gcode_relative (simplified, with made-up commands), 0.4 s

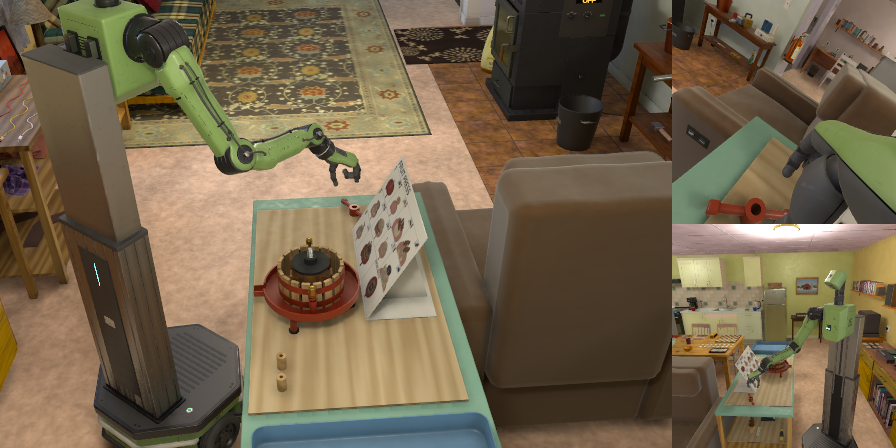R 509 -419 140, 9 1 -100, 72 -69 6, 34, tips 15 13 125, 15 80 126, 7 44 74, -10 40 66. Base. Camera -1052 -1535 1292, 66 49 -57, 59 -81 -1

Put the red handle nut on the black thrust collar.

G91 G1 X16.1 Y-15.1 Z-52.2 A-3.9 B2.7 C8.4 S34.0
